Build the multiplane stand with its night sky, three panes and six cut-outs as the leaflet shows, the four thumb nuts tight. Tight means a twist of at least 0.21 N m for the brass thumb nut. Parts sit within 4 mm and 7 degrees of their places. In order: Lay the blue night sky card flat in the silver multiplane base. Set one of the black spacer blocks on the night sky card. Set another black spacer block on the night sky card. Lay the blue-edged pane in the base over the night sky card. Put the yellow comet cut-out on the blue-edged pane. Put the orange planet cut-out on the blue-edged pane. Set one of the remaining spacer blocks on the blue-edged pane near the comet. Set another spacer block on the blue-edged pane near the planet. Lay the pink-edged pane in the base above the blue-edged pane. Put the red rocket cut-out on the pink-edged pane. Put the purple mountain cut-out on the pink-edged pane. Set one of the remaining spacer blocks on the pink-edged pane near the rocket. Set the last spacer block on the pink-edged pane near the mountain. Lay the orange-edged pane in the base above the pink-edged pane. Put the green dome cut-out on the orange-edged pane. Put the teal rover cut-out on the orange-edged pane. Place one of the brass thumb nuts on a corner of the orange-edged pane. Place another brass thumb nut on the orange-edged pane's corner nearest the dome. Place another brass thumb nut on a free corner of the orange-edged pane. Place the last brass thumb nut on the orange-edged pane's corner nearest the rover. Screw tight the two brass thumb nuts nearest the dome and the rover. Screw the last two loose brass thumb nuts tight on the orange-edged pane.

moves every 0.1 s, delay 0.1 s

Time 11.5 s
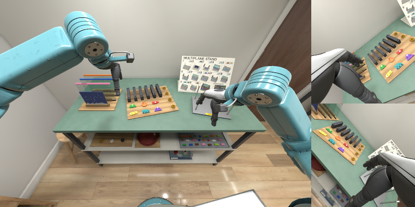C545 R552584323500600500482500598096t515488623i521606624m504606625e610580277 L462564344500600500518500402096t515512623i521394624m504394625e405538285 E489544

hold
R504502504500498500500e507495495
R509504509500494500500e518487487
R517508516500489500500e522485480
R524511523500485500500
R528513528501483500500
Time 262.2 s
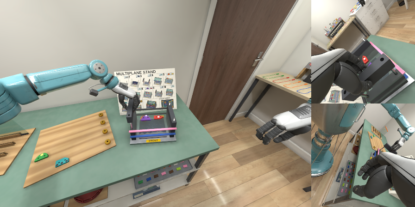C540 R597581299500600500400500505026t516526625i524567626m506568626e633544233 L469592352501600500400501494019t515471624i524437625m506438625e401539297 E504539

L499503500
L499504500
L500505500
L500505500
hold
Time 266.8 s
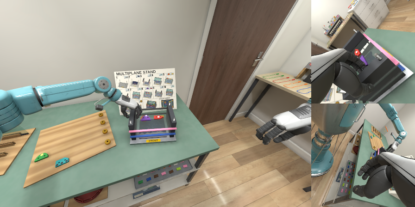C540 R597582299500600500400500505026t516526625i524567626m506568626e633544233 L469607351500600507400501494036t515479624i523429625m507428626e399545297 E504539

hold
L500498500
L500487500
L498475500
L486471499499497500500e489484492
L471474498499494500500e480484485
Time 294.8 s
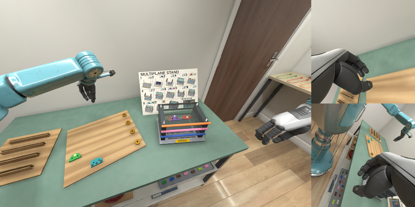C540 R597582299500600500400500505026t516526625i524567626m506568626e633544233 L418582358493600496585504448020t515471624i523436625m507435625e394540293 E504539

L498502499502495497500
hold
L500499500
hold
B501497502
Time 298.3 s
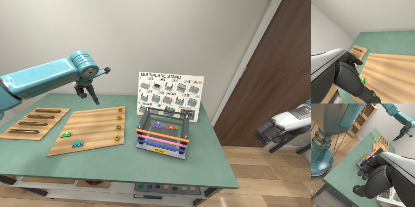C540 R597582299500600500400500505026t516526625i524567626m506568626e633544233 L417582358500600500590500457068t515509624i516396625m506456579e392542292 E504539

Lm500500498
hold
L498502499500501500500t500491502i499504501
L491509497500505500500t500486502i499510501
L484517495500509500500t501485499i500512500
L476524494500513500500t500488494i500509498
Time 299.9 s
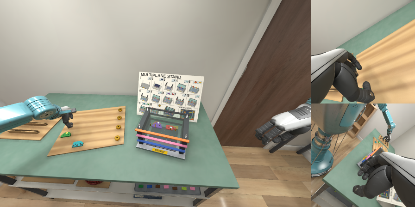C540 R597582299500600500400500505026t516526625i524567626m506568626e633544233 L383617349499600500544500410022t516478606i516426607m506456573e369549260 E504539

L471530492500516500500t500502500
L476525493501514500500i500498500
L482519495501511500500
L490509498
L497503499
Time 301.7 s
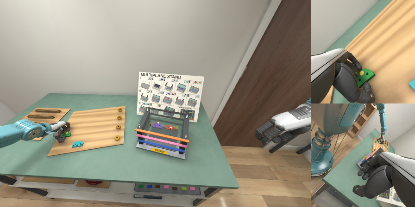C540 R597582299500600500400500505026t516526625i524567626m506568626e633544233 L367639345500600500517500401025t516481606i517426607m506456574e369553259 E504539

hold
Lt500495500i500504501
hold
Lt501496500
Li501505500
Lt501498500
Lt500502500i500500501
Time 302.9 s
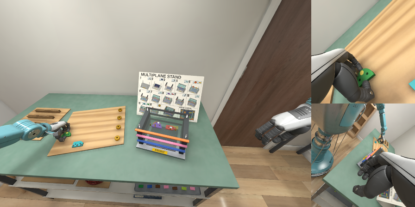C540 R597582299500600500400500505026t516526625i524567626m506568626e633544233 L368640345500600500517500401017t517476606i517432607m506456572e369553259 E504539

Lm500500497
Li501506499m500500497
Lt500495499m500500497
hold
L501498500m500500497
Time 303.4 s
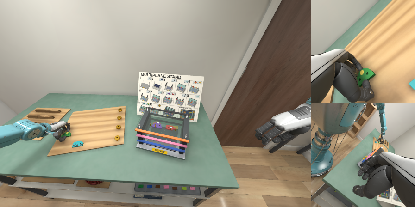C540 R597582299500600500400500505026t516526625i524567626m506568626e633544233 L368639345500600500517500401016t517475606i517432607m506456567e369553259 E504539

L503491500
L513484501500502500500
L530481502499503500500m500499498
L542481503499503499500
L548481503499503499500
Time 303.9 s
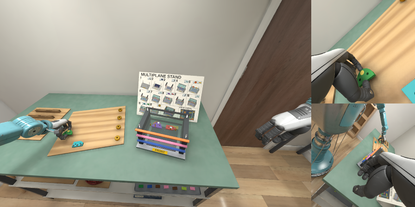C540 R597582299500600500400500505026t516526625i524567626m506568626e633544233 L374634345500600500515500401016t517475607i517432608m506456564e368552258 E504539

L549482503499504499500
L549482503499504499500
L549482502499504499500
L549481501499504499500
L548481500499503500500e507497517
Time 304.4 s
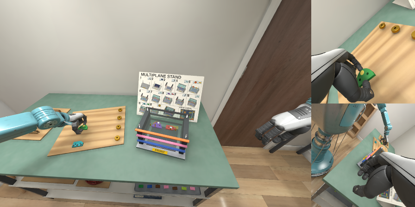C540 R597582299500600500400500505026t516526625i524567626m506568626e633544233 L400624346501600498508498400017t517475607i517432608m506455563e369551261 E504539

L548480500500503500500
L548479499500504499500
L547479498500504499500
L547478497500504500500
L547478496500504500500
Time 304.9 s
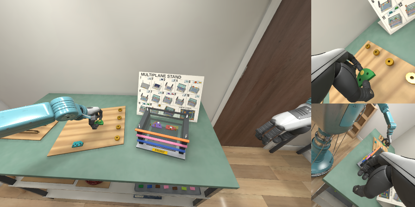C540 R597582299500600500400500505026t516526625i524567626m506568626e633544233 L426612345502600498502498400017t517475607i517432608m506455563e374550271 E504539

L547477495500503500500
L546477494500503500500e520495526
L546477494501504500500e522492526
L546478493501504501500e525492527
L547481492501504500500e528494527
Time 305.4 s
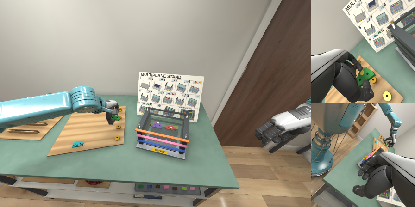C540 R597582299500600500400500505026t516526625i524567626m506568626e633544233 L452600342501600499495499400017t517475607i517432608m506455563e384549284 E504539

L547484492500504500500
L547488492500504500500
L547492491500504500500
L547497490500504500500
L548501490500504500500e540500519
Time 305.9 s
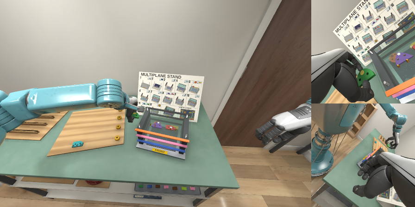C540 R597582299500600500400500505026t516526625i524567626m506568626e633544233 L477592337501600499488499401017t517475607i517432608m506455563e401547298 E504539

L549506489500504500500e542501517
L549509488500504500500e543504514
L549512487500504499500e543507511
L549513487500504499500
L544512488500504500500
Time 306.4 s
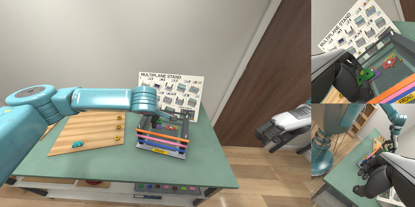C540 R597582299500600500400500505026t516526625i524567626m506568626e633544233 L503596331500600499480499402017t517475607i517432608m506455563e424548306 E504539

L535509491500504500500
L523506494
L510503497500501499500
hold
hold
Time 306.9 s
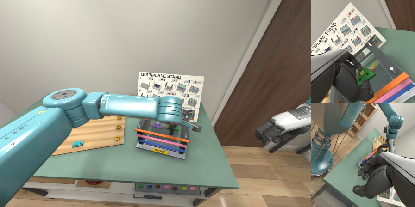C540 R597582299500600500400500505026t516526625i524567626m506568626e633544233 L519600326500600499475499403017t517475607i517432608m506455563e439552307 E504539

hold
hold
L501501501
L501503502499499499500
L501503502
L500502501
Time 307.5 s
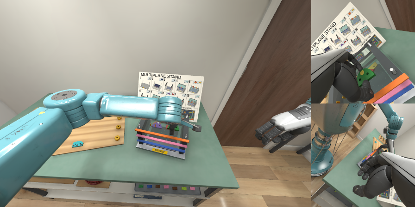C540 R597582299500600500400500505026t516526625i524567626m506568626e633544233 L520601327501600498476498403017t517475607i517432608m506455563e439552307 E504539

L499502500
hold
L500501499
hold
L501501499
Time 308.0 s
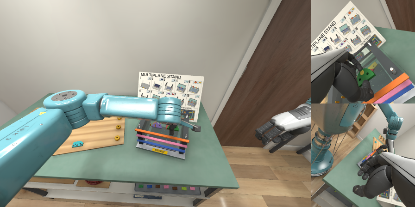C540 R597582299500600500400500505026t516526625i524567626m506568626e633544233 L520602327502600498476498403017t517475607i517432608m506455563e439553307 E504539

L501501501
hold
L500501501
L500503501
L500505500
L499506500
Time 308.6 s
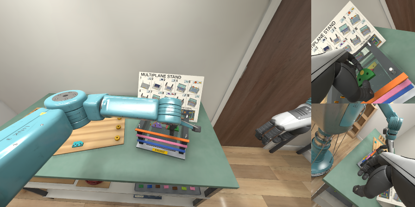C540 R597582299500600500400500505026t516526625i524567626m506568626e633544233 L520602327502600498476498403017t517475607i517432608m506455563e439553307 E504539

L500505500
L500503500
hold
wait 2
Lt502495498
hold
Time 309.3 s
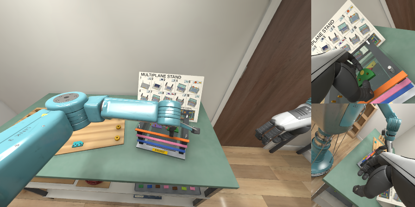C540 R597582299500600500400500505026t516526625i524567626m506568626e633544233 L520604327502600498476498403017t517475607i517432608m506455563e439554307 E504539

L500501499
hold
hold
hold
Lt500497499i500503499
Lt499500500i500501500
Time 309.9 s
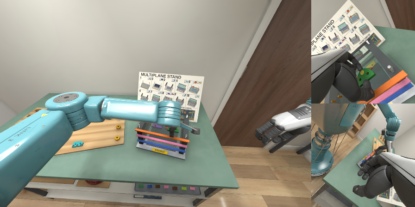C540 R597582299500600500400500505026t516526625i524567626m506568626e633544233 L520604327502600498476498403017t518475607i517432607m506455563e439554307 E504539

Lt500501500i500499500
Lt500502500i500498500
Lt500503500i500498500
Lt500503500i500497500
Lt499504500i499495501m500501504
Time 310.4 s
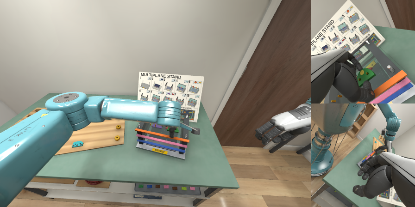C540 R597582299500600500400500505026t516526625i524567626m506568626e633544233 L520604327502600498476498403020t518478607i517430607m506455563e439554307 E504539

Li499494501m500502507
Lt499501500m500502507
Li499496501m500500506
Li499497501m500499505
Li499497501
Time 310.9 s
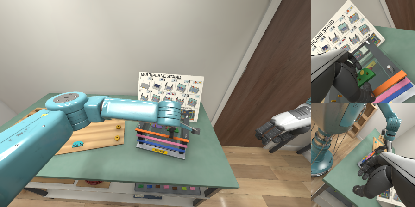C540 R597582299500600500400500505026t516526625i524567626m506568626e633544233 L520604327502600498476498403025t517481607i516425607m506457572e439554307 E504539

L498493501e499493501
L496481502e496486502
L484476504500499500500i500501500
L466483508500497500500i501503500
L452490512500496500500
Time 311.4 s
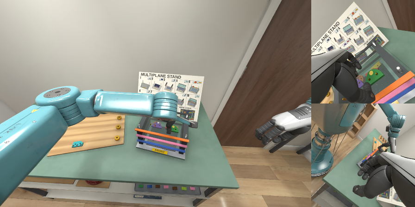C540 R597582299500600500400500505026t516526625i524567626m506568626e633544233 L515597328502600498477499403026t517481607i516423608m506456574e436550307 E504539

L447494514500495500500e453494492
L447496514500495501500
L448499512500495501500
L449503511500496500500
L449507509500496500500
